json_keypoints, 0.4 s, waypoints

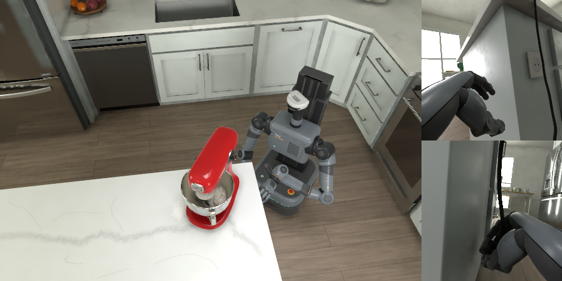R 618 -132 249, 74 -3 -68, 43 -75 50, 32, tips 17 23 124, 26 71 125, 6 72 124, -15 73 121. L 527 17 617, 71 -36 -61, -70 -38 -60, 55, tips 17 -11 124, 27 -83 124, 6 -83 124, -16 -83 121. Base. Camera 1445 395 2255, -52 -39 -76, -58 81 -2
{"right": {"points": [529.4, -129.2, 330.5, 606.4, -112.8, 236.3, 629.0, -152.1, 262.4], "thumb": [16.8, 22.7, 123.5], "index": [25.7, 70.5, 124.8], "middle": [5.6, 72.3, 124.2], "ring": [-14.9, 73.2, 120.9]}, "left": {"points": [442.1, 60.3, 690.0, 500.8, 3.2, 594.5, 553.9, 31.7, 639.8], "thumb": [16.9, -11.1, 123.7], "index": [26.8, -82.8, 124.4], "middle": [5.6, -83.0, 124.2], "ring": [-15.9, -83.4, 120.8]}, "base": [0.0, 0.0, 0.000]}

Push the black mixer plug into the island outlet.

{"right": {"points": [529.3, -129.2, 330.4, 607.4, -114.7, 237.4, 627.8, -150.2, 261.0], "thumb": [16.9, 22.8, 123.6], "index": [25.5, 67.6, 124.9], "middle": [5.6, 66.1, 124.7], "ring": [-14.7, 65.1, 120.8]}, "left": {"points": [442.1, 60.3, 689.9, 500.8, 3.2, 594.3, 554.0, 31.8, 639.7], "thumb": [16.9, -11.0, 123.7], "index": [26.6, -83.2, 124.5], "middle": [5.6, -83.4, 124.3], "ring": [-16.3, -83.7, 120.8]}}
